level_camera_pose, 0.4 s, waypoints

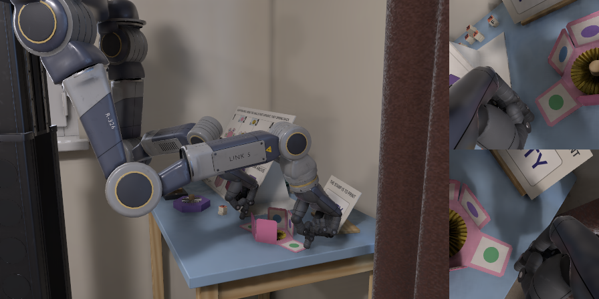R 170 347 778, -20 97 -12, 87 23 44, 0, tips 21 44 80, 17 47 124, 6 43 74, -10 40 66, -22 39 60. L 39 347 960, -8 100 -4, -84 -9 -53, 0, tips 21 -44 81, 17 -47 124, 6 -44 75, -10 -40 66, -22 -39 60. Base. Camera 369, 0 18 98, 100 2 0
R543587444480597488587523544000t500500500i500500500m500500500r500500500l500500500 L510587490492600496416491447000t500500500i500500500m500500500r500500500l500500500 B500500500

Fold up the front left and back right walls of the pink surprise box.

R542590446480597488586523545000t500500499i499501500m500501501 L510589489i500499501
